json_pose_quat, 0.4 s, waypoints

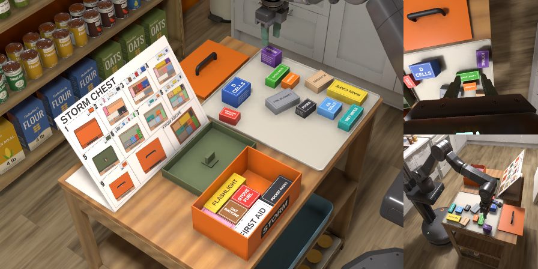R 707 -194 142, 0 -1 -100, -9 -100 1, 47. Camera -39 1092 1215, 44 -54 -71, -80 -60 -4
{"arm": {"position": [0.707, -0.194, 0.142], "rotation": [0.003, 0.999, -0.044, -0.001], "gripper": 0.047}}

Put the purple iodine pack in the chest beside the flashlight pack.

{"arm": {"position": [0.730, -0.240, 0.094], "rotation": [0.006, 0.999, -0.045, 0.001]}}
